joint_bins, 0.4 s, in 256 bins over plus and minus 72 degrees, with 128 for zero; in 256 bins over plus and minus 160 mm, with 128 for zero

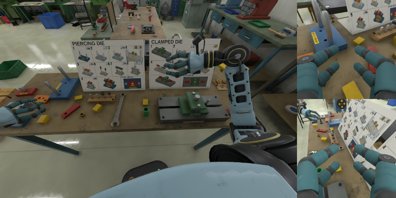R joints 13 42 19 125 -86 79 -115, 464 -216 250, 52 77 -37, 83 -56 0, 26, tips 19 -21 131, 19 21 131, -19 21 131, -19 -21 131. L joints 8 59 5 75 -61 63 -162, 556 436 90, 67 -64 -38, -68 -73 0, 28, tips 19 22 131, 19 -22 131, -19 -22 131, -19 22 131. Torso joints 631. Base. Camera 125 -21 504, 59 -18 -79, -28 -96 0

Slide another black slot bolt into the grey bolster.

128 128 128 128 128 128 128 59 128 128 128 128 128 128 128 128 128 128 128 128 126 131 135 119 130 131 126 64 128 128 128 128 128 128 128 128 128 128 128 128 128 128 128 128
